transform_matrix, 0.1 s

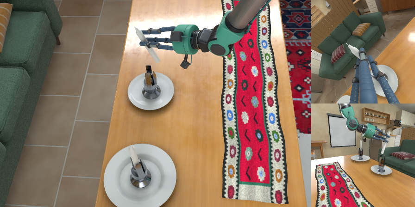R 905 -316 860, 90 -30 -31, -28 -95 11, 31. Camera 708 576 1828, 12 -53 -84, -99 -9 -8
matrix: 0.333 -0.284 0.899 0.905 0.009 -0.952 -0.305 -0.316 0.943 0.109 -0.315 0.860; gripper: 0.031

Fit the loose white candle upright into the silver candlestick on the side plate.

matrix: 0.125 -0.309 0.943 0.903 0.003 -0.950 -0.312 -0.303 0.992 0.042 -0.118 0.872; gripper: 0.021
